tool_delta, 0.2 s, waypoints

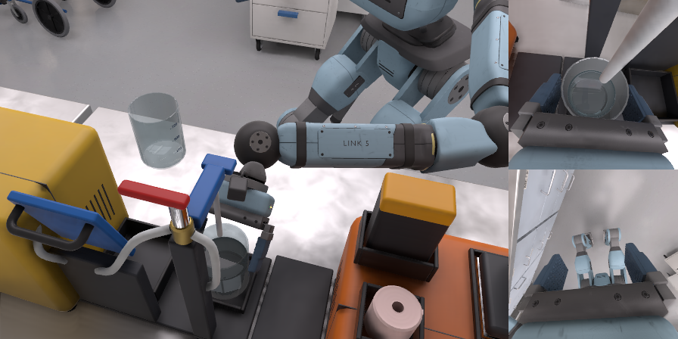R -48 386 943, 0 100 0, -47 0 88, 94. L -46 534 330, -30 57 -76, -93 0 37, 94. Camera 1520, 0 73 69, 100 0 0

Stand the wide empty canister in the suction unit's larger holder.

R500500500 L500500497
